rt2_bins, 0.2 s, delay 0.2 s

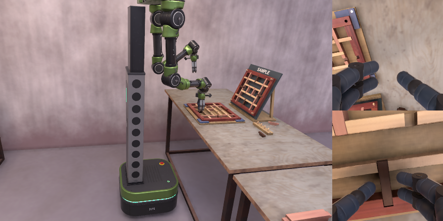R 411 -14 35, 0 -6 -100, -4 -100 6, 27, tips 0 -24 146, 12 20 146, -12 20 146. L 440 286 292, 14 3 -99, 28 96 6, 23, tips 0 21 145, 12 -20 147, -12 -19 146. Base. Camera -296 -1723 677, 23 91 -34, 97 -22 5

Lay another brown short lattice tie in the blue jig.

0 151 93 159 130 128 88 206 128 128 128 128 128 128 128 128 128 128 128 128 128 128 128 208 128 128 128 128 128 128 128 128 128 128 128 128
